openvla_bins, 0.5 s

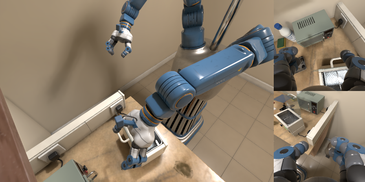R -98 -200 703, -29 96 0, -93 -29 22, 45, tips 0 -35 116, 15 33 117, -15 33 117. L -38 157 407, -58 72 37, -40 -65 64, 90, tips 0 57 116, 15 -56 118, -15 -56 118. Camera 729, 0 -63 -78

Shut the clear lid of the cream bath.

128 128 128 128 128 128 101 128 128 128 128 128 128 128 128 128 136 143 153 135 139 119 201 128 128 128 128 128 128 128 128 128
